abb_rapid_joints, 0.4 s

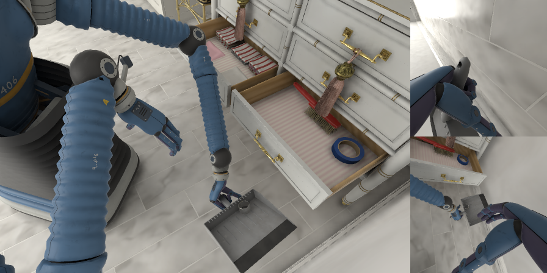R joints 96 28 -67 138 56 -116 100, 536 3 585, -19 9 -98, 98 -9 -20, 116, tips 15 -27 139, 23 111 142, 6 111 142, -11 112 137. L joints 87 33 -103 85 92 -15 -115, 781 15 118, 70 -32 -64, 61 74 29, 45, tips 11 29 137, 19 -33 67, 5 -30 68, -3 -14 70. Torso joints 16. Camera 790 -312 1108, -18 55 -82, 96 26 -3
T_ROB_R: MoveAbsJ [96.5,27.8,-67.2,137.8,55.9,-115.7,99.9], vmax, fine, tool0;
T_ROB_R: g_MoveTo 116.2;
T_ROB_R: Set_thumb [15.1,-27.1,138.7];
T_ROB_R: Set_index [23.0,110.8,142.2];
T_ROB_R: Set_middle [6.0,111.0,142.1];
T_ROB_R: Set_ring [-10.5,111.6,137.4];
T_ROB_L: MoveAbsJ [87.2,32.6,-102.9,85.4,91.7,-15.4,-114.8], vmax, fine, tool0;
T_ROB_L: g_MoveTo 45.0;
T_ROB_L: Set_thumb [10.6,28.7,137.5];
T_ROB_L: Set_index [18.5,-32.7,67.0];
T_ROB_L: Set_middle [5.3,-29.9,67.8];
T_ROB_L: Set_ring [-2.8,-14.4,70.1];
Set_torso [15.7];

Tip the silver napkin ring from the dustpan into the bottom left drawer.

T_ROB_R: Set_index [23.1,110.7,142.2];
T_ROB_R: Set_middle [6.1,110.9,142.1];
T_ROB_R: Set_ring [-10.6,111.5,137.5];
T_ROB_L: MoveAbsJ [87.1,32.6,-103.0,85.6,91.2,-14.9,-114.5], vmax, fine, tool0;
T_ROB_L: g_MoveTo 49.2;
T_ROB_L: Set_thumb [10.5,28.1,138.2];
T_ROB_L: Set_index [19.3,-36.1,66.0];
T_ROB_L: Set_middle [4.5,-34.2,65.0];
T_ROB_L: Set_ring [-1.6,-12.6,67.5];
